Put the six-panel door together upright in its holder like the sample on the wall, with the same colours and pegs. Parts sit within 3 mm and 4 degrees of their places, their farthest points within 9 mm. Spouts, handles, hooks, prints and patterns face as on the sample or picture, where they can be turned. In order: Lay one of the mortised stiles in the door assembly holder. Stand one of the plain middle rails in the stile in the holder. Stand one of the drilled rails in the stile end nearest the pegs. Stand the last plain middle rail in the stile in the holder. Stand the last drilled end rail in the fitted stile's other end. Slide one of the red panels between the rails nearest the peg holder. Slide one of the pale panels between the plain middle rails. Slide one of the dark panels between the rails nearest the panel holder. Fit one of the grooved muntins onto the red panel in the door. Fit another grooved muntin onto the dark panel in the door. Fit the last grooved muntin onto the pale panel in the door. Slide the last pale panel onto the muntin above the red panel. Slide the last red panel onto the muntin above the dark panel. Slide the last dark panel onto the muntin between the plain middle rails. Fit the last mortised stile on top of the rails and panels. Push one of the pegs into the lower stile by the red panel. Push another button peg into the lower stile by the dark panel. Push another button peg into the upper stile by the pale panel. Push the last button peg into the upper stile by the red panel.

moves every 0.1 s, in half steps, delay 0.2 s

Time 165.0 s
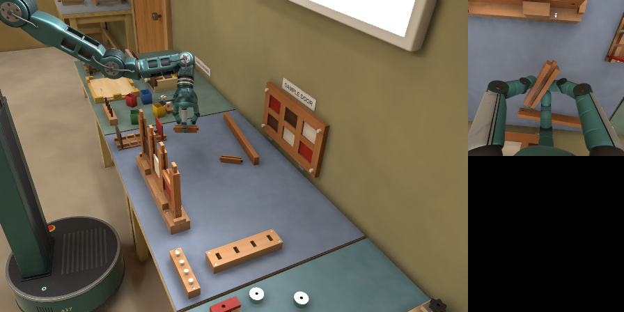C535 R461689575500600494500506600017t500473652i510506649m490506649e395634588

R500460500i491480489m505482492e498460499
R500466500i491480489m505482492e498460499
R500476500t500533482i491480489m505482492e498462499
R500488500i491480489m505482492e498476499
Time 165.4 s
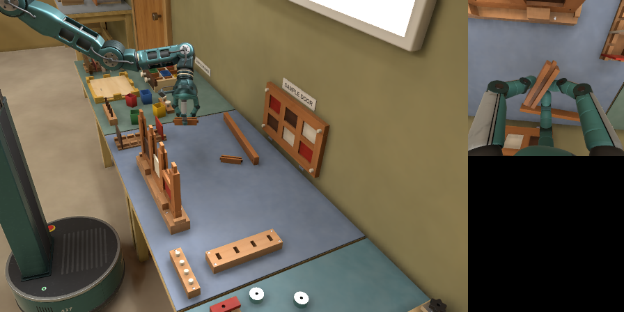C535 R461680575500600494500506600017t500473652i510506649m490506649e395626588

Ri491480489m505482493
Ri491480489m505482493
Ri491480489m505482493
Ri491480489m504482492
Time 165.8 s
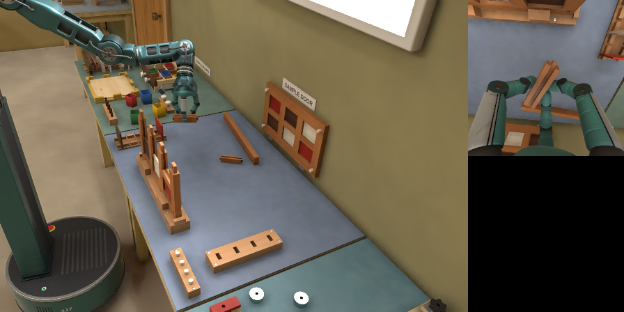C535 R461678575500600494500506600017t500473652i510506649m490506649e395621588

Rt500533481i491480489m504482492
R498498499502504496500i491480489m504482492
R498496499504510491500i491480489m504482493
R496496498510520485500i491480489m504482493
R494496499513530478500i491480489m504482493
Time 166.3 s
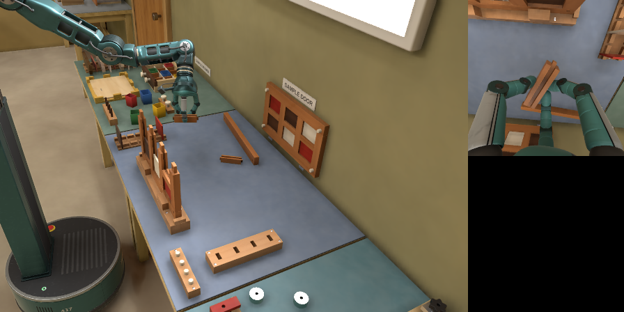C535 R461678575501600495501505600017t500473652i510506649m490506648e395621588

R491496496518540469500i491480489m504482493
R487494496524548461500i491480489m504482493
R485492495526554457500i491480489m504482493
R485492495526554457500i491480489m504482493
